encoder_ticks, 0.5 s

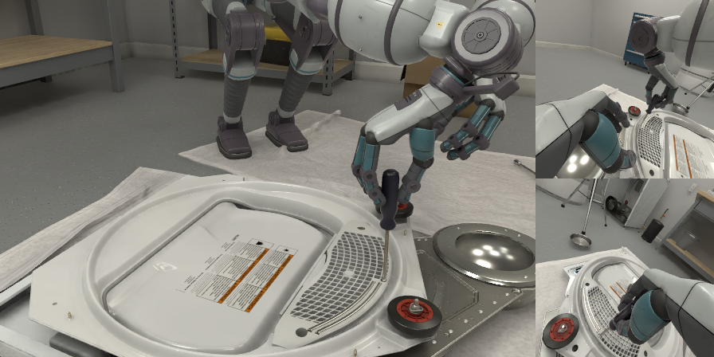R joints 107 -3 -54 30 20 -108 140, 957 -99 268, 1 1 -100, -42 -91 -1, 14, tips 21 40 153, 33 76 154, 8 74 154. L joints 88 48 -70 93 70 -18 44, 824 97 283, -7 -71 -70, -100 9 0, 46, tips 21 -25 153, 34 -91 155, 9 -92 154. Torso joints 18. Camera 1542 -504 600, -86 30 -41, 33 94 0
3264,2014,1439,2386,2278,819,3639,14,21,40,153,33,76,154,8,74,154,3049,2597,1256,3106,2846,1838,2547,46,21,-25,153,34,-91,155,9,-92,154,18

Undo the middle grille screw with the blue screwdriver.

3251,2030,1416,2428,2264,836,3579,0,24,59,147,31,62,149,9,67,152,3049,2596,1255,3106,2846,1838,2547,47,22,-24,153,34,-91,155,9,-92,154,18
